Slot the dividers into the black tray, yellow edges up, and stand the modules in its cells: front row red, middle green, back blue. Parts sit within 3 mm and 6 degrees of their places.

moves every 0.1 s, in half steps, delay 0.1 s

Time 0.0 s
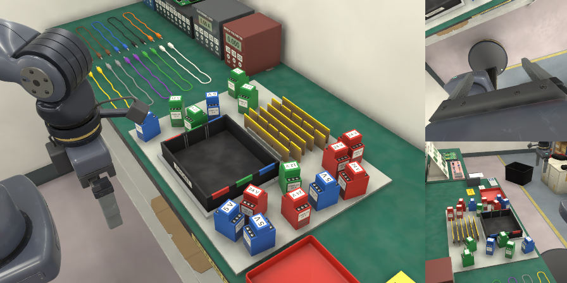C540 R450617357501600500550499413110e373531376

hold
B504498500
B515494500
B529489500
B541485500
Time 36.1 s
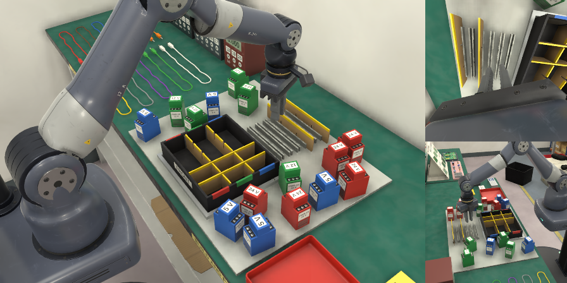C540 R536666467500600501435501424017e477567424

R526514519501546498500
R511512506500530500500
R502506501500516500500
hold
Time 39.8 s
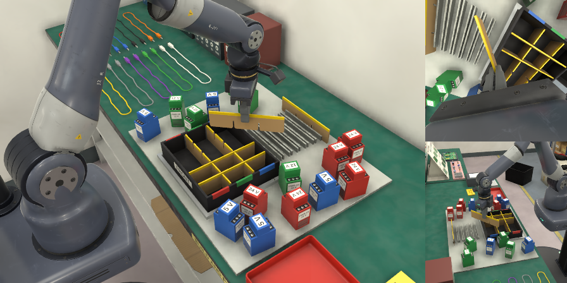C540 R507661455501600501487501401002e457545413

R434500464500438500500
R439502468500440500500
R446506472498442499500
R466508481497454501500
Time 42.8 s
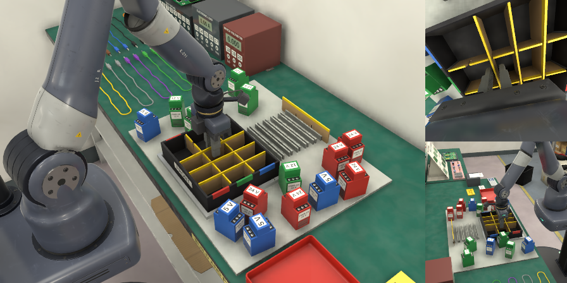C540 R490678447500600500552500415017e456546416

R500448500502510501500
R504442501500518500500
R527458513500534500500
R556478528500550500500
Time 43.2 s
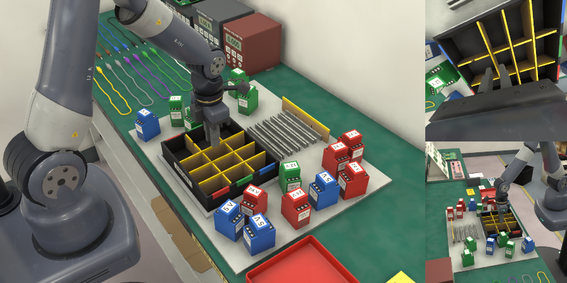C540 R491667447501600501543501410017e452542412

R583492541500560500500
R600498549500562500500
R609500554500564500500
R611500554500564500500
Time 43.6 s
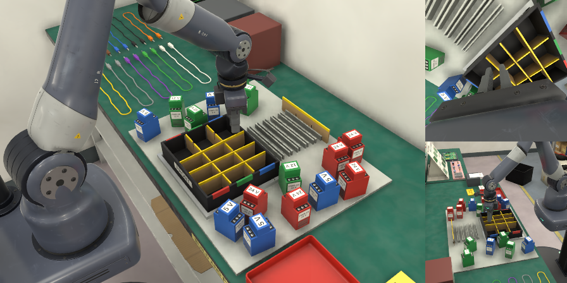C540 R507665456500600501504501400017e460548416

R611500554501564498500
R610500556501564498500
R609500554503564499500
R603504552503564499500
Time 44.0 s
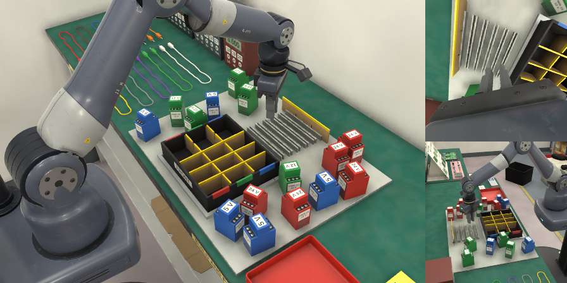C540 R535665469500600500451500413017e477568425

R583508541501560498500
R560514530501554498500
R534514517501540498500
R517514507501526498500
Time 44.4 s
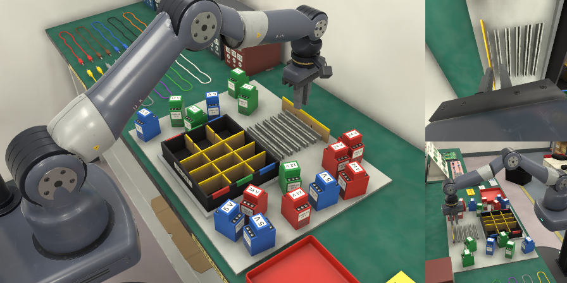C540 R551668477500600501419501442017e486584430

R506506502
hold
hold
hold
hold
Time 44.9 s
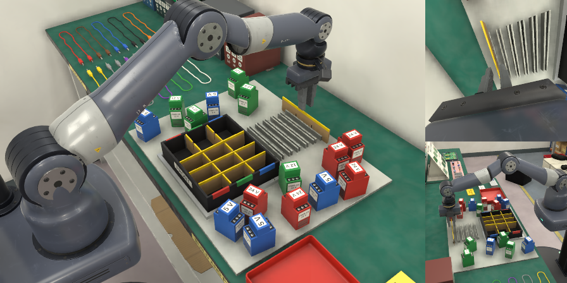C540 R553669478501600501415501448017e486586430

R498508499502500501500
R498520499
R499532497
R499536497
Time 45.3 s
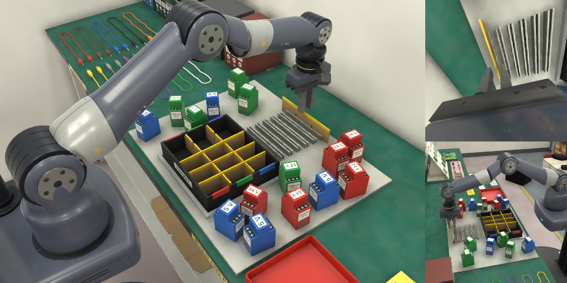C540 R553673478500600501415501448017e487587431

R498530499
R498520499
hold
hold
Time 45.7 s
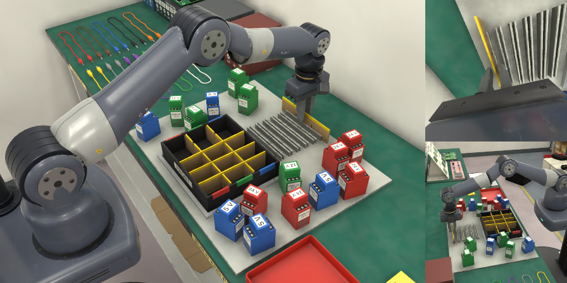C540 R552678478500600501415501448017e488590431

R499498497500500500483
hold
hold
hold
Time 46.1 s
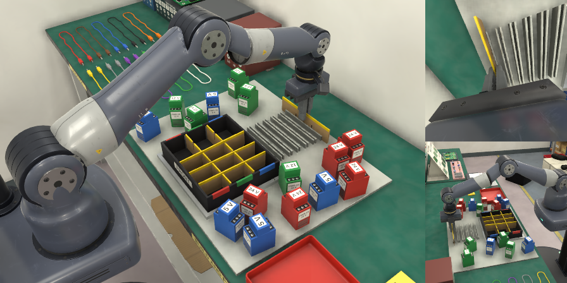C540 R552678478500600501415501448002e488590431

hold
hold
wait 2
R499484497
R499466497
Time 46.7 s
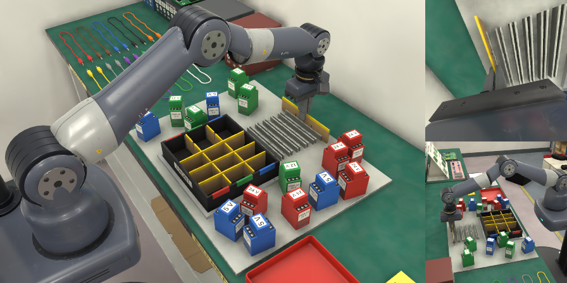C540 R552678478500600501415501448002e488589431

R497442497
R489426494
R462430486500492500500
R432450476500482500500
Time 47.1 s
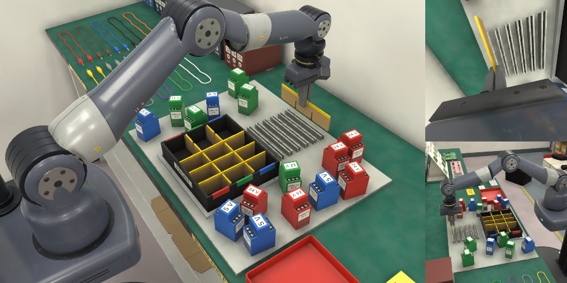C540 R549664477501600501416501446002e483579429

R415472471500466500500
R407488468500450500500
R405496468497440501500
R408498466497440501500
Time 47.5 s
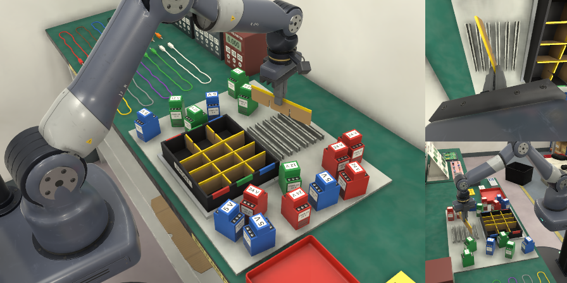C540 R529660471501600501439502421002e471561424

R406498466500440500500
R406498466500440500500
R403498467499438502500
R403498467499438502500
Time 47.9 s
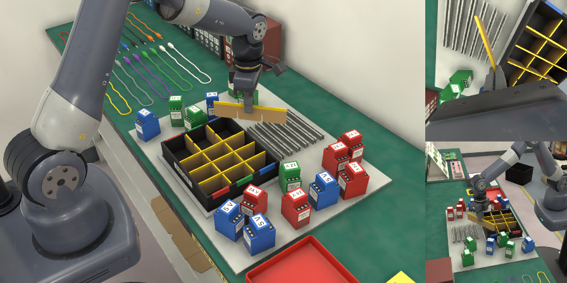C540 R509661464501600501482501402002e459549419

R406500466500438500500
R410500467500440500500
R421502473499440502500
R440506479499442502500
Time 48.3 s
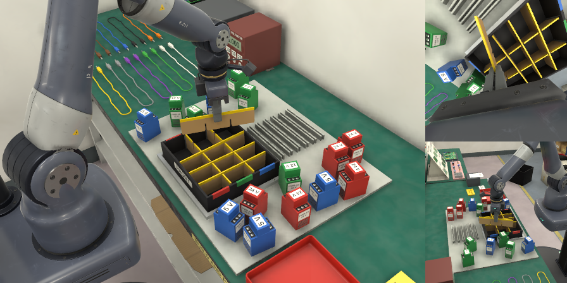C540 R489661458501600501528501404002e448542414

R462508486500454500500
R480508491500468500500
R493504496500484500500
hold
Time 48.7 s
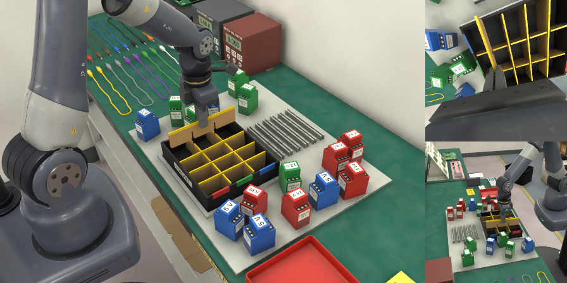C540 R484663456501600501552501414002e446541413

hold
R501498498500500500500
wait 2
R500506500499500502500
R499514502
R499520502499500502500
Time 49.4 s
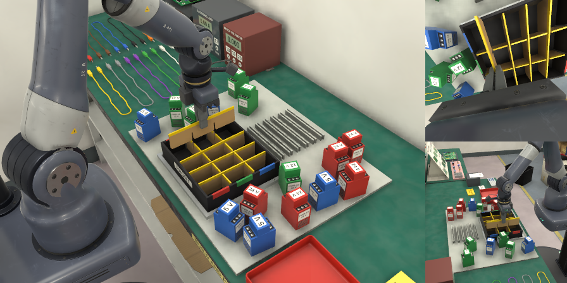C540 R484664456500600501552501415002e447542414

R500522500
R501528498
R499536497
R500544500
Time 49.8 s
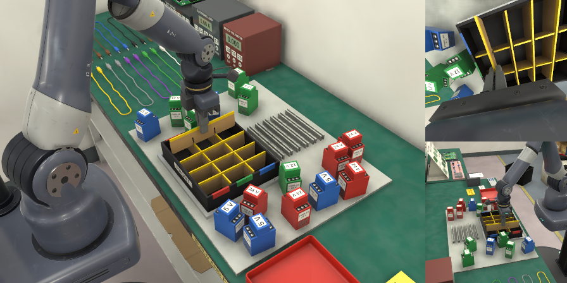C540 R483669456500600501552501415002e450545418

R500540500
R500528500
R500518500500500500515
hold
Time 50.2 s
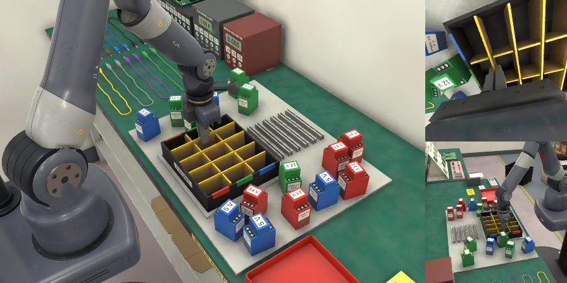C540 R483677456499600500552500415003e454548422

R501502498
hold
hold
hold
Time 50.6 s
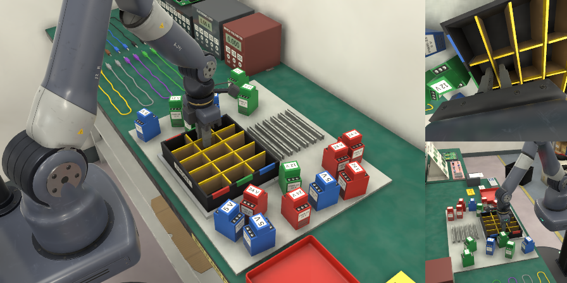C540 R484678457499600500552501415017e454548422

R501484498
R501466498500502500500
R499440497500508500500
R504422495500516500500
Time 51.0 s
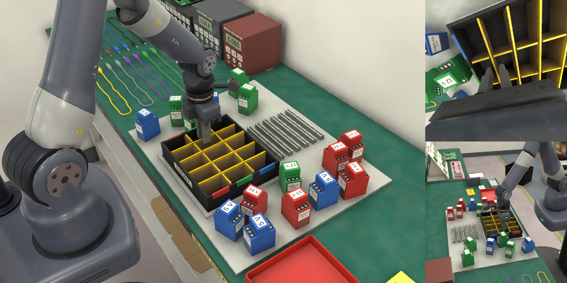C540 R484671457499600500549501413017e450545418

R523428480500530500500
R549446463500544500526
R573472448500554500500
R592490435500560500500
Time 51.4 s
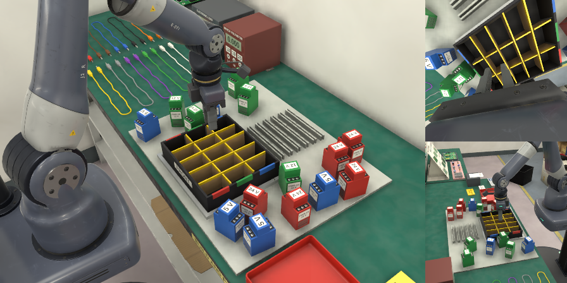C540 R491659451499600501526501404027e448541411

R601498427500562500500
R601500427499564497500
R598500428498564499500
R596500428500562500500
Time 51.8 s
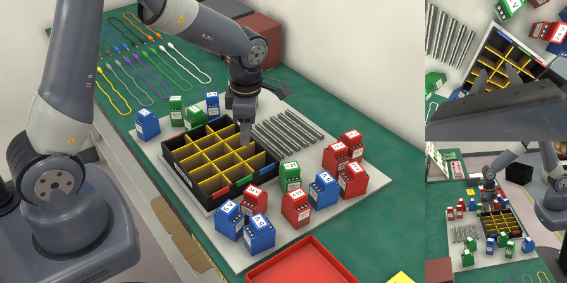C540 R513658435499600501479501402043e457543405

R599502427501564498500
R598500430499562497500
R598500430498562499500
R593500433498562499500
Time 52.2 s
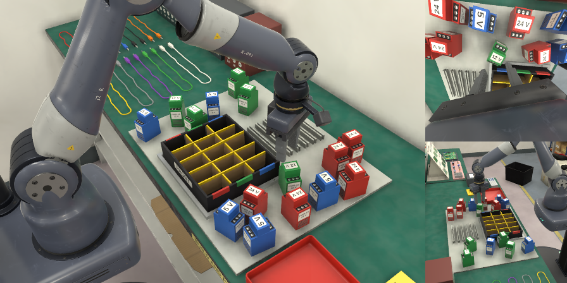C540 R535658420500600501435501424043e469548399

R575504444498556499500
R555506459499548497500
R533508475501534498500
R516508488500522500500
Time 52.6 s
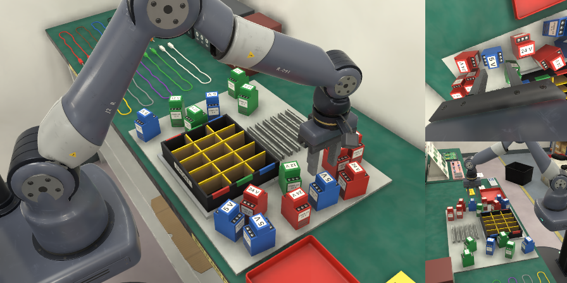C540 R550660408500600501410501457043e480556394

R506504495
hold
hold
hold
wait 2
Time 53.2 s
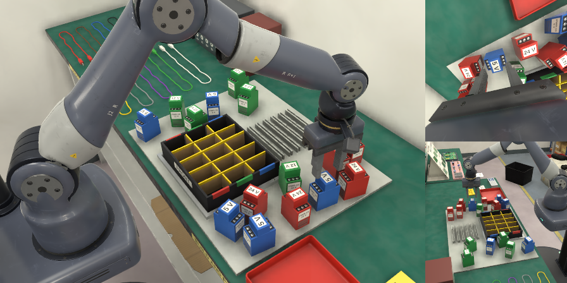C540 R551661407500600501408500461043e481557394

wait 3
R498508499501500498500
R498518499
R498528499
R498534499
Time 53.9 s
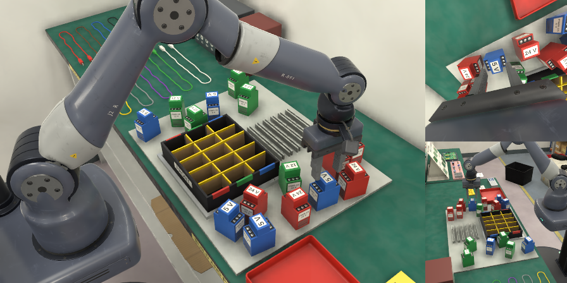C540 R551663408501600501408501461043e482558394

R498528499
R498516499
R498506499
hold
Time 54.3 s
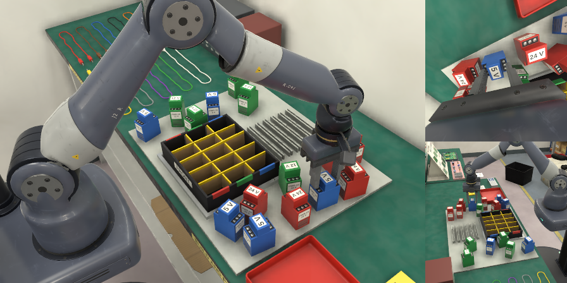C540 R551669408501600501408501461043e484560394

hold
R500498500500500500460
R500500500500500500460
R498500499500500500460
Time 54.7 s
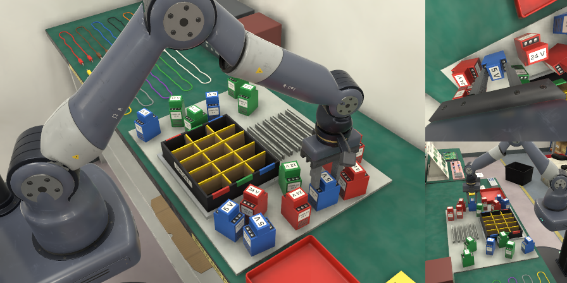C540 R551669408501600501408501461031e484560394

hold
hold
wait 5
R499482497
R499462497
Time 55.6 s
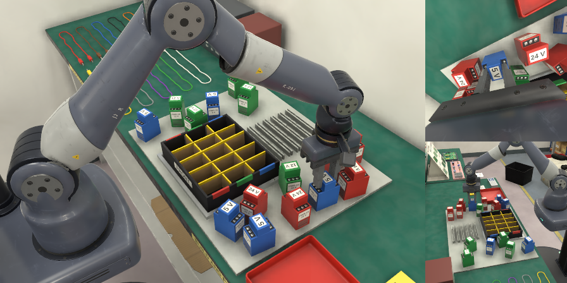C540 R551669408500600501408501461027e484559394

R498432499
R496408501500498500500
R484402510500496500500
R466416523500494500500
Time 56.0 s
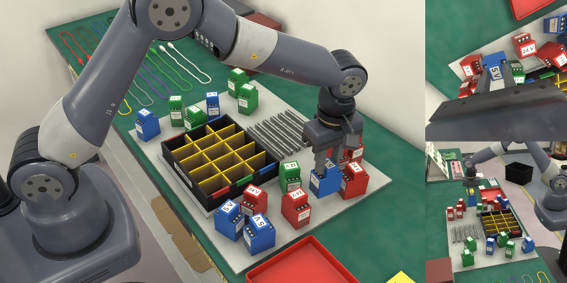C540 R551653408501600501408501460027e476552393

R436444543500492500500
R410472559500490500500
R398490568500490500500
R401498567500490500500
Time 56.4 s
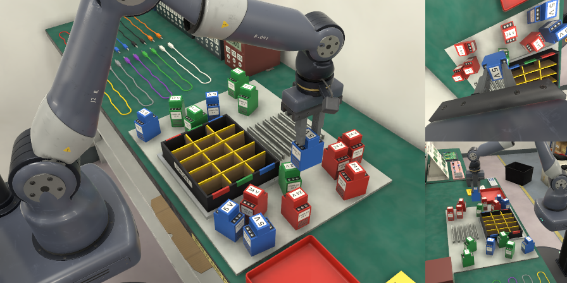C540 R535643419501600501411502454027e462543396

R418502554499492502500
R439504539499494502500
R462506526502496501500
R482508511502496501500
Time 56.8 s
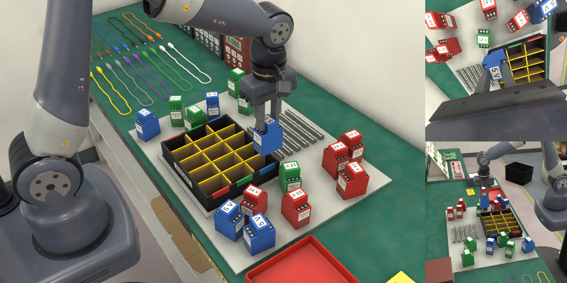C540 R520643429501600500414501450027e455540399

R492506504
hold
hold
hold
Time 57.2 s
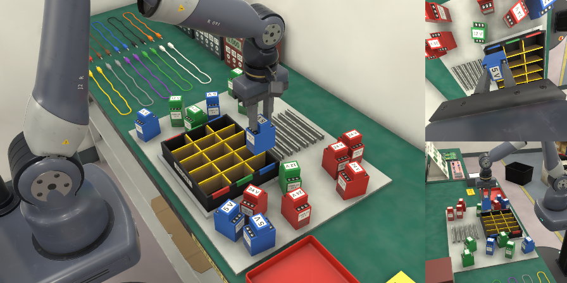C540 R518645431501600501414501448027e454540399

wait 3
R501498498
hold
hold
R499498497
hold
R499500497
R498510499
R498522499
R500542500499500502500
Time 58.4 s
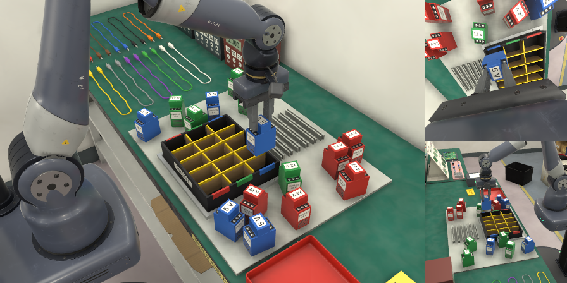C540 R518647431501600501414501448027e455540400

R500558500
R498568499
R498564499
R499552497
